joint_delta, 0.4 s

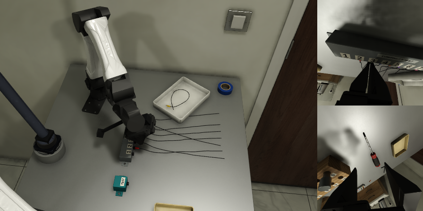R joints -20 -4 111 55 66 -7, 346 -338 118, 40 28 -87, 10 93 34, 75. L joints 48 1 127 35 115 53, 291 105 24, 49 9 -87, -16 99 1, 4. Camera 486 -525 948, -14 65 -74, 97 24 3

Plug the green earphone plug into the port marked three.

L502497502502499505496
